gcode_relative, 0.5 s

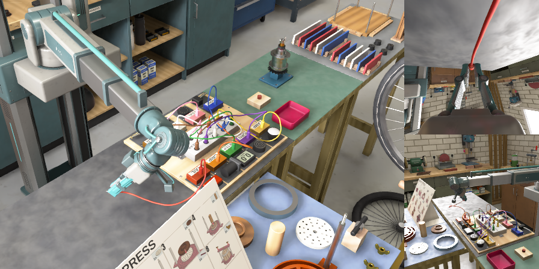R 670 -245 78, -49 -42 -76, 57 -82 9, 11. Camera 1369 -743 960, -49 60 -63, 75 66 5

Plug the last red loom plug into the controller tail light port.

G91 G1 X-6.8 Y74.0 Z96.8 A2.9 B-19.5 C-11.5 S0.0
